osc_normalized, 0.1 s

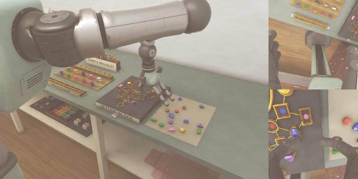R 460 -361 47, -2 -10 -99, -29 -95 10, 28, tips 0 -28 134, 23 102 129, 0 18 131, -23 99 132. L 543 142 494, 0 0 -100, 0 -100 0, 126, tips 0 76 145, 23 -74 147, 0 -74 147, -23 -74 147. Base. Camera -313 -558 589, 80 29 -53, 33 -94 -1

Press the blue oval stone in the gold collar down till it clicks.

[-0.072, -0.090, -0.009, 0.009, -0.006, -0.093, 0.63, 0.000, 0.030, -0.018, 0.000, 0.000, 0.000, 0.000, 0.000, 0.000, 0.000, 0.000, 0.000, 0.000, 0.000, 0.000, 0.000, 0.000, 0.000, -1.00, 0.000, 0.000, 0.000, 0.000, 0.000, 0.000, 0.000, 0.000, 0.000, 0.000, 0.000, 0.000, 0.000, 0.000, 0.000]
